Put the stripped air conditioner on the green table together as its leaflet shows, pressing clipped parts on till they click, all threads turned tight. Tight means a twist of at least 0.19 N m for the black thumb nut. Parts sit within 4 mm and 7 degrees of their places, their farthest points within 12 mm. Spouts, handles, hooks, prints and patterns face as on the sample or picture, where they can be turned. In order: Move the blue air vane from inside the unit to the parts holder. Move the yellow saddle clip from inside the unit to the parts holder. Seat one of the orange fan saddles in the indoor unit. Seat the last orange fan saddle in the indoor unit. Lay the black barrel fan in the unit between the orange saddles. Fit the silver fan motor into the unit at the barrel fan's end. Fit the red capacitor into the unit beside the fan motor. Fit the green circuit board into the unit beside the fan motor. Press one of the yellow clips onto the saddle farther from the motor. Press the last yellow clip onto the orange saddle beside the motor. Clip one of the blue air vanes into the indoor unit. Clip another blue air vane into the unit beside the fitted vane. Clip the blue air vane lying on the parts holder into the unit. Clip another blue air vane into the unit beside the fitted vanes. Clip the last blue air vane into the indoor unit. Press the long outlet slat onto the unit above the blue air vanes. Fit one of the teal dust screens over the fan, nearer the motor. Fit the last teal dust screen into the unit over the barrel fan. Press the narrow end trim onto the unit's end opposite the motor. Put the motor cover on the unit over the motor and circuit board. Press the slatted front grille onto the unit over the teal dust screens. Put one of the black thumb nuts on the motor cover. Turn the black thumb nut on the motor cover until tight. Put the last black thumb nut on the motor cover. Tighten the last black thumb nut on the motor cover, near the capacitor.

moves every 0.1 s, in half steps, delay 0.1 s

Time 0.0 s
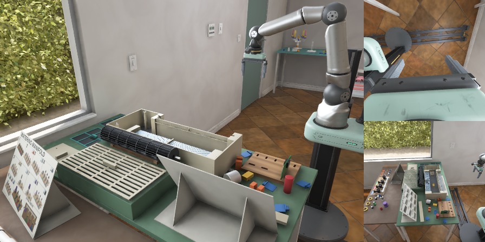C523 R603594618500600500419500559110e673512567

hold
B500498500
B500491500
B500482500
B500473500
B500465500
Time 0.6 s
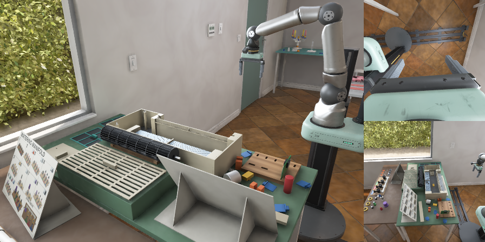C523 R597594622500600500419500559110e668512571

B500457500
B500450500
B500445500
B500441500
B500437500
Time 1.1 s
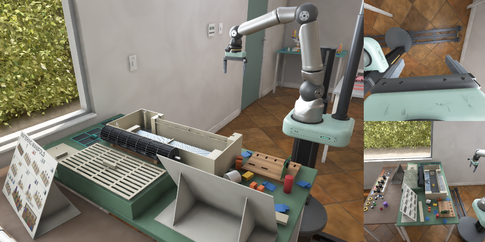C523 R574594639500600500419500559110e644512588

B500434500
B499433500
B499433500
B501434500
B500435500
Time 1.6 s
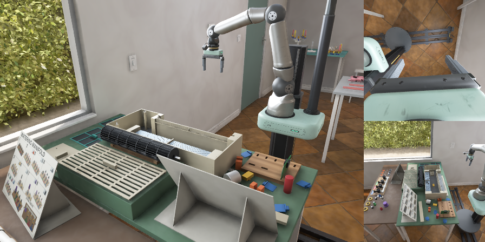C523 R543594661500600500419500559110e614512610

B499439500
B500443500
B500449500
B500455500
B500462500
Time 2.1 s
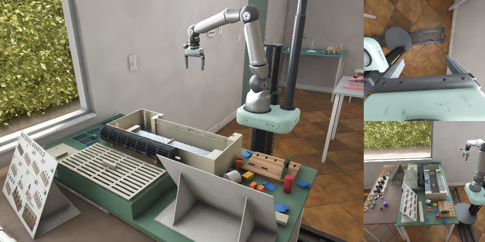C523 R518594679500600500419500559110e589512628

B500470500
B500479500
B500487500
hold
hold
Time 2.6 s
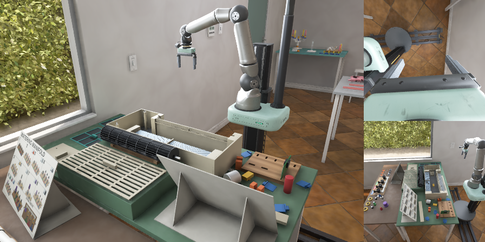C523 R510594686500600500419500559110e581512634

hold
hold
hold
hold
R502502488
R505504472
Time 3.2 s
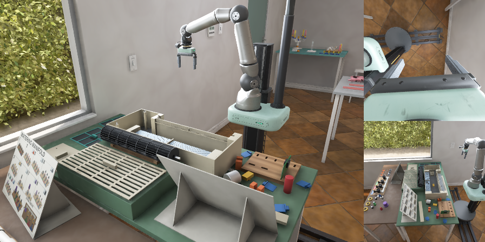C523 R510594685500600500419500559110e582512634

R508508448
R511512426500500500492
R515514411
R516514401500500500471
R516514399
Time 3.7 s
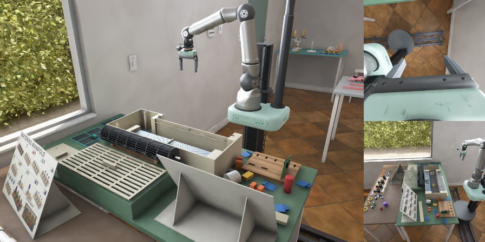C523 R513597666500600500419500559087e595510636

R516516399500500500471
R518516399
R518514399498500500474
R516514399
R516516399498500498485
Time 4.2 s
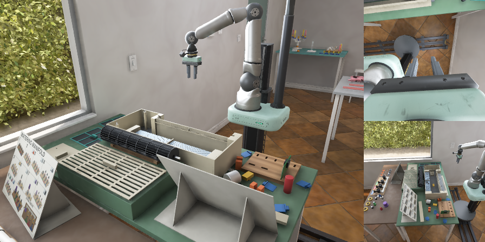C523 R517601638499600500419499559024e602510638

R516516399
R516516401500500500493
R516516401
R516516399
R516516397
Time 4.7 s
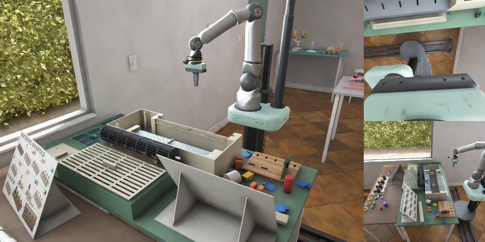C523 R522606609500600501419500559000e599509634

R516514399
R516514399
R516516401
R516516399498498500500
R516518399
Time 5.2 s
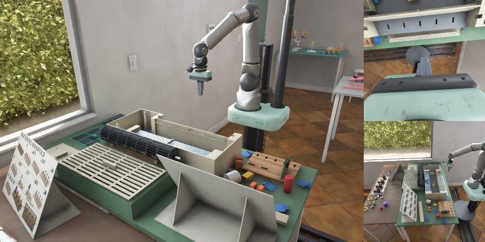C523 R526610581500600501419500559000e592510624

R516524401
R516532405
R513542408
R513552412
R513562418
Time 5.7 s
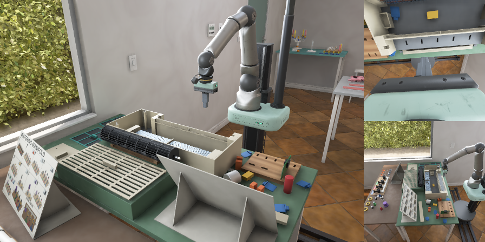C523 R530619554500600500419500558000e583515607

R513568424
R511572428
R511574428
R511574430
R513574430
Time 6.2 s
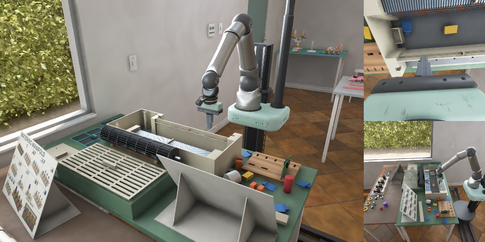C523 R534639532500600500419500558000e574525587

R511572430
R510568434
R508554448
R507538462
R503522480
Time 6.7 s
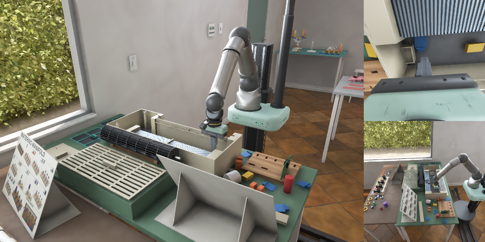C523 R536657515500600500419500558000e571538572

R500510492
hold
hold
hold
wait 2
R500508496500504500500
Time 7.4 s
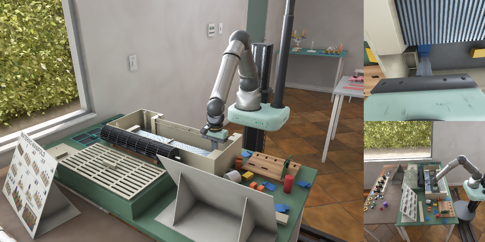C523 R536659514500600500419500558000e570539571

R498518494500506500500
R498526496500506500500
R500528500
R500528500
R500524500
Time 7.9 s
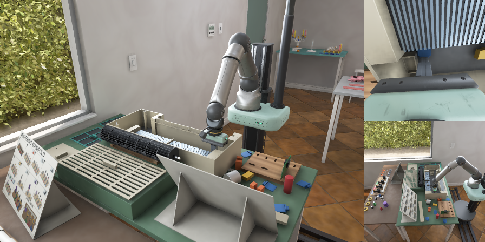C523 R536665513500600500421500561000e569543568

R500518500
R500514500
hold
hold
R498504506
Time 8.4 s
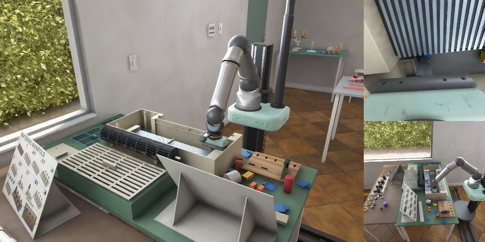C523 R536668513500600500421500561000e568544567

R493504514
R489504524
R487504526
R489504526
R489504526
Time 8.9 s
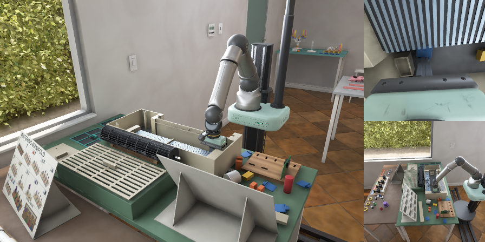C523 R534668517500600499421500561000e567542569

R489504524
R491504520502500500500
R494504512
hold
hold
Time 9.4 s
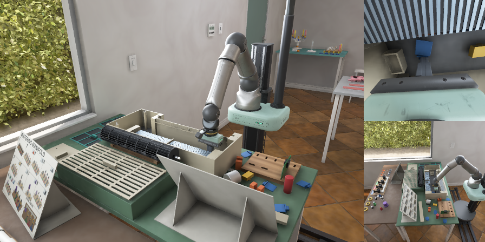C523 R532668522500600500421500561000e566541571

hold
R500492500
R500478500500500500510
R498454498500502500500
R494442494500506500540
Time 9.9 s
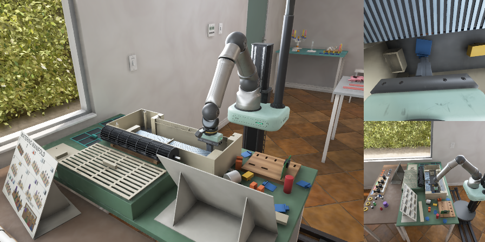C523 R532665522500600500421500561010e567538573

R489466486500510500540
R483500479500512500523
R487514483500510500500
R492506494
hold
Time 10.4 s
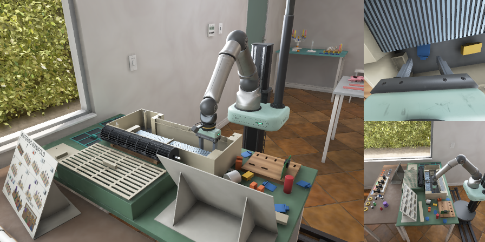C523 R529660518500600500427500568064e567539572

hold
hold
hold
hold
R502510498500508500500
R504522498500516500500
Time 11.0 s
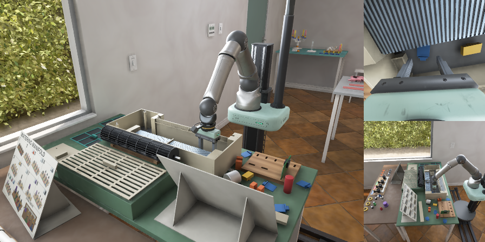C523 R529661518500600500428500570064e567540572

R506540498500518500500
R504554498500516500500
R502546498
R500528500
R500512500
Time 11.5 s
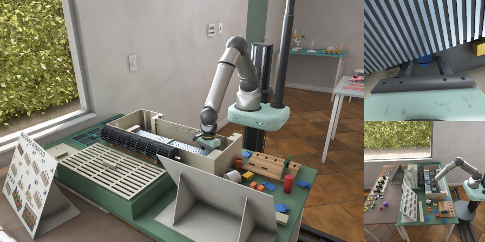C523 R530671518500600500436500577064e566546566

R500506500
hold
R500502500500500500460
R500502500500500500460
R500502500500500500460
R500502502500500500490
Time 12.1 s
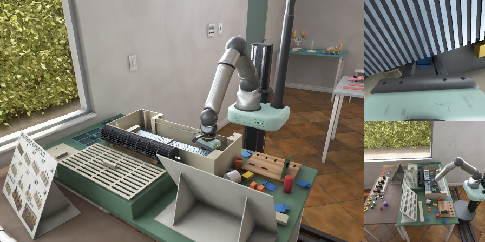C523 R530672518500600500436500577040e566546566

R500502502500500500490
R500502502500500500490
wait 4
R500488502
R502472500
R510446498
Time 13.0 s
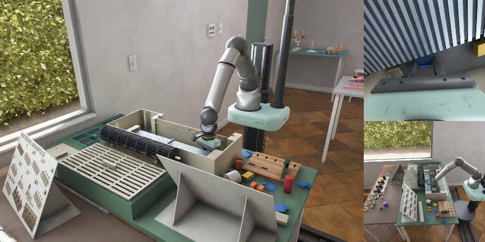C523 R530669518500600500436500577040e567544568

R520424499500498500500
R534412499502494500500
R548410498502494500500
R558410496500494498500
R566414498500492498500
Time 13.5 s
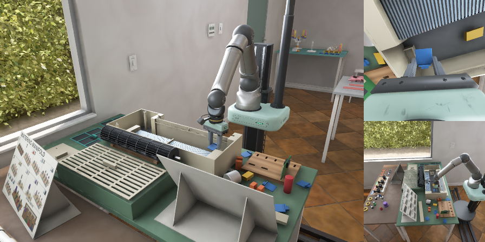C523 R541645517500600500433500574040e577530578

R578436495500490500500
R592462495502490500500
R600482494502492500500
R604498494500490500500
R604514494500490500500
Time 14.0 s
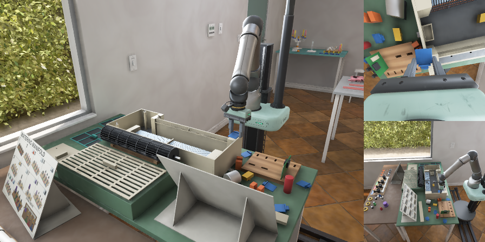C523 R566636516499600500426500567040e590523584

R596532496500490498500
R580558497500492498500
R566580496500492500500
R556590496500492500500
R548588496500494500500
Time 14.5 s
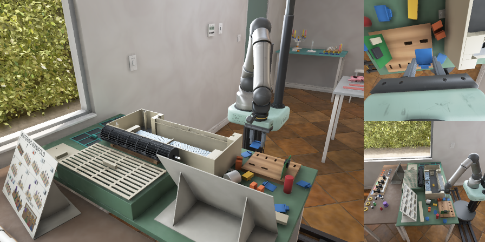C523 R588653515500600501421500561040e596528576

R538572497498496500500
R528552499498496500500
R516528501
R506512500
hold
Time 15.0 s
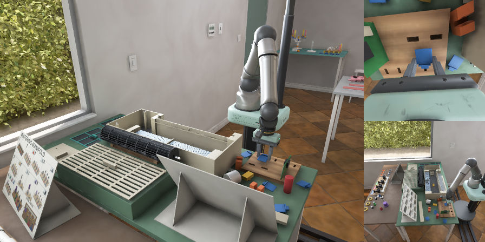C523 R595665514500600500419500559040e599534568

R500500500
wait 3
R500508500
R500516502502498500500
R500518502
R500516500
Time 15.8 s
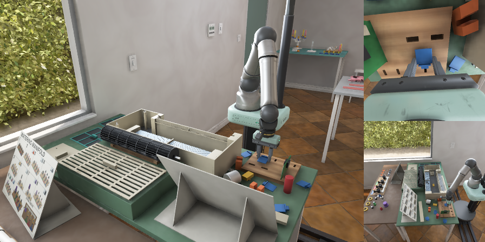C523 R595668515500600501419499558040e599536566

hold
R500504500
hold
R500500500
R500500500500500500514
hold
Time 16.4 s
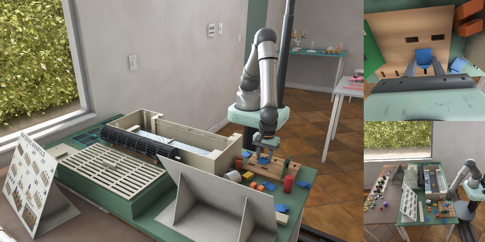C523 R595669514500600501419500558052e599536566

hold
hold
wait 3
R500486500
R498470500
R488446502
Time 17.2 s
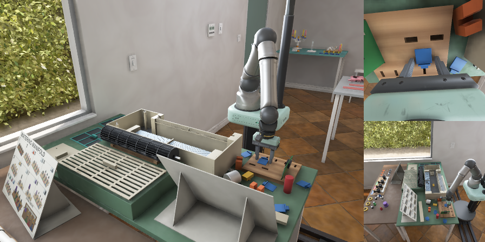C523 R595667514500600501419500558054e599535568

R476428507
R458418512
R441418516500500500503
R433418518
R431420519500498500505
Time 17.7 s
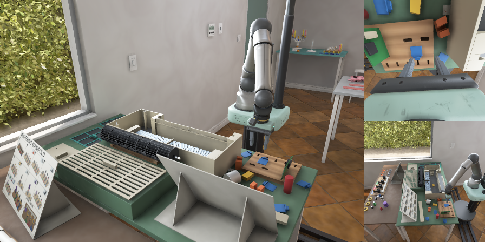C523 R584647517500600500419500558057e594524583

R423428519
R415440523500500500508
R407462525
R399484526502498500500
R395498526
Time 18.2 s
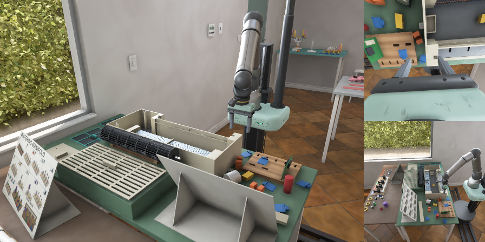C523 R560631524500600500418500557070e587520592

R397502528
R397500528
R395504528
R401520528
R407538527500498500500
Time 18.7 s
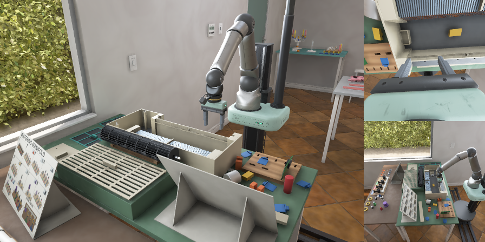C523 R531632532500600500418500557070e575523591

R413558523
R421570519
R429576517
R435574518498500502500
R447560516
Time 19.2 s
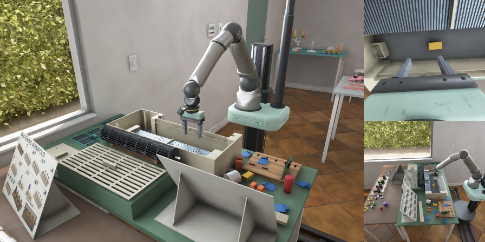C523 R509649538501600501417500556070e558535584

R462544511
R480524505
R492510502
hold
hold
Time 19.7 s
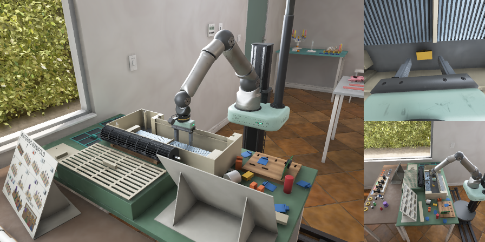C523 R501658540500600500417500556070e553539583

hold
hold
hold
R502510500
R502524502
R502540502
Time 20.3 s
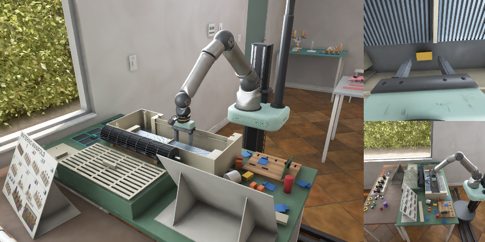C523 R501660540500600500417500556070e553540582

R502546502
R502538500
R500524500
R500512500
hold
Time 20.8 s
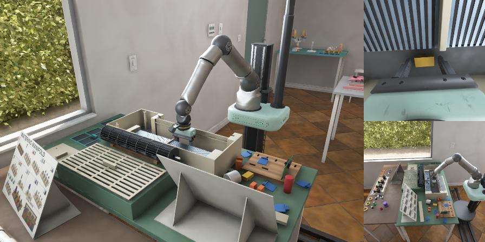C523 R502669540500600500417500556070e550544580

hold
R500500500500500500460
R500500500500500500460
R500500500500500500460
R500500500500500500490
R500500500500500500490
R500500500500500500490
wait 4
R500486500
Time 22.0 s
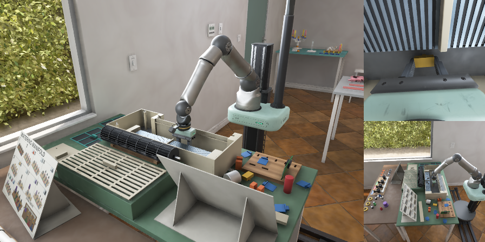C523 R502669540500600500417500556048e550545580

R502470498
R516450493500496500500
R533436483500490500500
R549424474500484500500
R559422468502480500500
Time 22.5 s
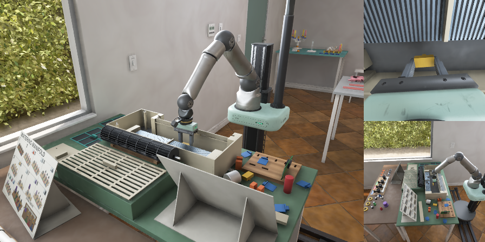C523 R507656538500600499414500552048e558536583

R563422466502478498500
R565426466500478498500
R569434463500478500500
R576444459500476500500
R584464455500474500500
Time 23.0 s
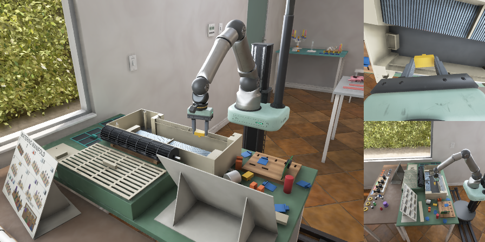C523 R525636528500600500405500532048e571526588

R590484453500474500500
R594496451500474498500
R594500451500474498500
R592500451500474500500
R594500451500474500500
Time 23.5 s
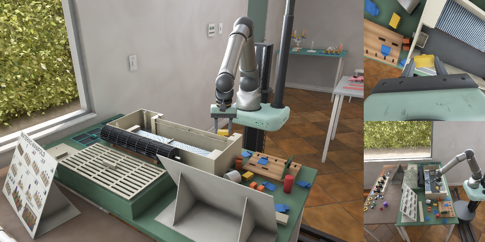C523 R551633514500600500400500507048e580525584

R592506451500474500500
R590514451500474500500
R586532455498474500500
R578552461498476498500
R571566463500478498500e522536447
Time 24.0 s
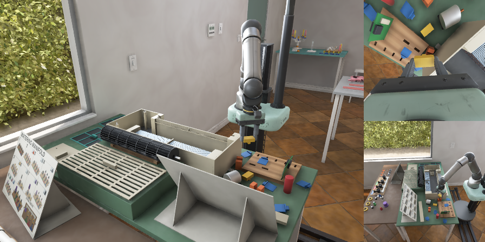C523 R576638501500600500402500482048e586530575

R565574464500478500500e524542445
R563576466498478500500
R557572470498482500500
R547558476500486500500
R533542483500488500500
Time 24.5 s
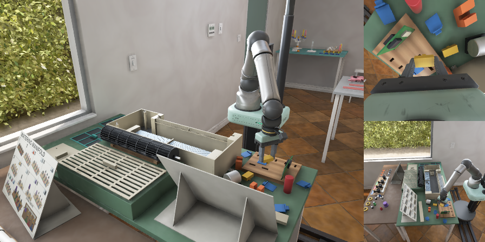C523 R593658492500600500407500463048e591543560

R516524491
R508510496
R502500500500498500500
R500500500
R500500500
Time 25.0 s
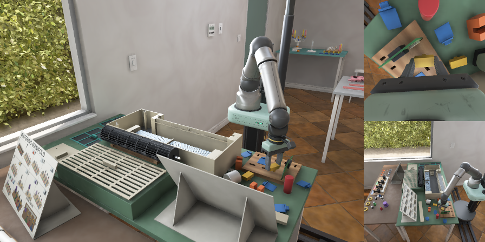C523 R597663490500600500409500459048e592545558

hold
hold
R500508500494502500500
R500516500490502498500
R500516500
R498516500498500498500
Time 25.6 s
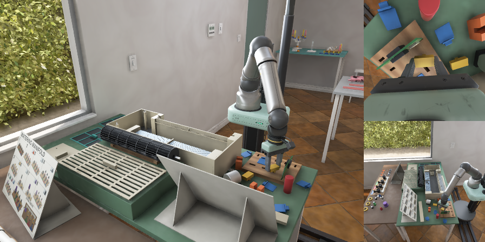C523 R597665490501600496409499459048e592545558

R500510500
hold
hold
R500502500500500500514
hold
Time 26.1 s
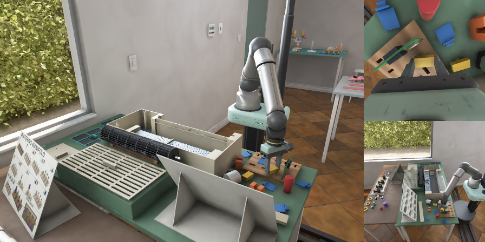C523 R597667490502600496409500459062e591546558

hold
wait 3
R500488500
R500472500
R496450496500504500500
R490438488500514500503
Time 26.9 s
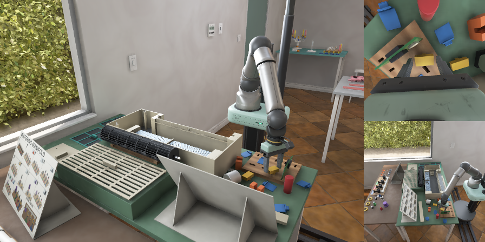C523 R597662490502600496408500460062e591542560

R475448469502534500500
R460464450502554498506
R454482444502564498500
R454490446504564500500
R456496446504564500500
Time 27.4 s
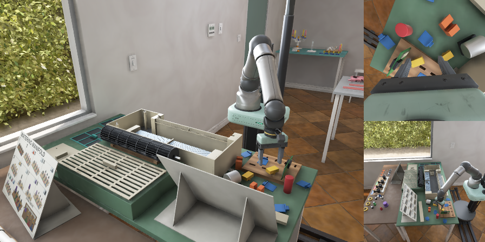C523 R587651479501600497400501503071e592547557

R456500444502564500500
R456506446500562500500
R458514448500560500500
R466516459500548500500
R477514469500534500500
